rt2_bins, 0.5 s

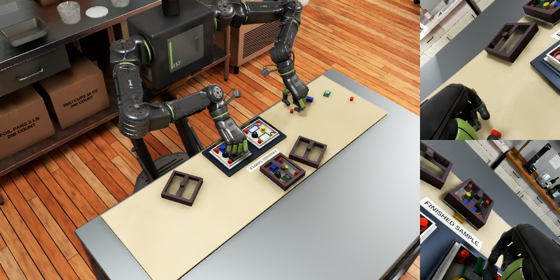R 464 -78 53, 13 -9 -99, 99 2 13, 4, tips 18 33 107, 18 58 108, 7 45 65, -10 41 58, -21 42 52. L 424 264 39, 0 0 -100, -100 -1 0, 13, tips 17 -28 106, 17 -67 108, 6 -44 74, -10 -41 65, -22 -39 59. Base. Camera 1146 -780 1122, -53 45 -72, 65 76 0

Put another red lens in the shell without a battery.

0 126 132 122 128 128 128 255 128 128 128 128 128 128 128 128 128 128 128 128 128 128 128 127 134 121 127 128 128 223 128 128 128 128 128 128 128 128 128 128 128 128 128 128 128 128 128 128
